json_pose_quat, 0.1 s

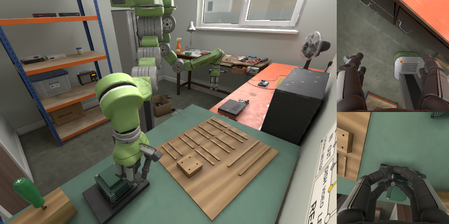R 191 -779 987, 0 1 -100, -30 -96 -1, 0, tips 19 -6 146, 18 7 146, -18 8 146, -18 -8 146. L 450 251 846, 0 0 -100, 0 -100 0, 126, tips 18 74 147, 18 -74 147, -18 -74 147, -18 74 147. Base. Camera 348 -1036 1378, -19 82 -54, 98 21 -3
{"right": {"position": [0.191, -0.779, 0.987], "rotation": [0.003, -0.989, 0.149, -0.001], "gripper": 0.000, "thumb": [0.019, -0.006, 0.146], "index": [0.018, 0.007, 0.146], "middle": [-0.018, 0.008, 0.146], "ring": [-0.018, -0.008, 0.146]}, "left": {"position": [0.450, 0.251, 0.846], "rotation": [0.001, -1.000, 0.000, 0.000], "gripper": 0.126, "thumb": [0.018, 0.074, 0.147], "index": [0.018, -0.074, 0.147], "middle": [-0.018, -0.074, 0.147], "ring": [-0.018, 0.074, 0.147]}, "base": [0.000, 0.000, 0.000]}

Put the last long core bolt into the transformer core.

{"right": {"position": [0.145, -0.814, 0.997], "rotation": [0.000, -0.984, 0.180, -0.003], "thumb": [0.019, -0.003, 0.145], "index": [0.018, 0.003, 0.144], "middle": [-0.018, 0.003, 0.144], "ring": [-0.018, -0.003, 0.144]}, "left": {"position": [0.449, 0.251, 0.846]}}
